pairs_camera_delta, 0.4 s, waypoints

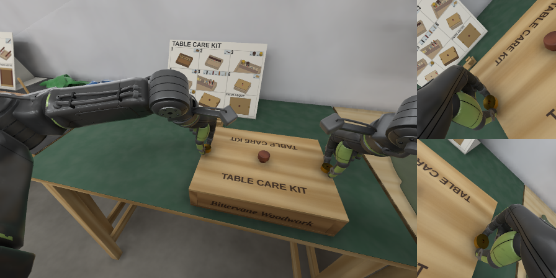R 299 68 439, 0 78 62, 23 -61 76, 12, tips 15 27 125, 16 64 126, 6 44 70, -10 41 62, -21 41 56. L -8 20 494, 0 78 63, -43 57 -70, 11, tips 15 -29 124, 15 -65 125, 7 -45 63, -10 -43 56, -22 -42 51. Base. Camera 416, 0 -78 -63

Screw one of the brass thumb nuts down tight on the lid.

R: position x=-1 y=+0 z=+0 rotation rx=-0.3 ry=+0.0 rz=-0.2 grip=+5 thumb thumb_x=-10 thumb_y=-1 thumb_z=+0 index index_x=+9 index_y=+3 index_z=+0 middle middle_x=+0 middle_y=+0 middle_z=-1 ring ring_x=+0 ring_y=+0 ring_z=+0 little little_x=+0 little_y=+0 little_z=+0 | L: position x=+0 y=+1 z=+1 rotation rx=-0.4 ry=+0.1 rz=+0.1 grip=-11 thumb thumb_x=+0 thumb_y=-11 thumb_z=-3 index index_x=+2 index_y=+11 index_z=-3 middle middle_x=+0 middle_y=+0 middle_z=+0 ring ring_x=+0 ring_y=+0 ring_z=+0 little little_x=+1 little_y=+1 little_z=+1 | base forward=+0 left=+0 turn_left=+0.0
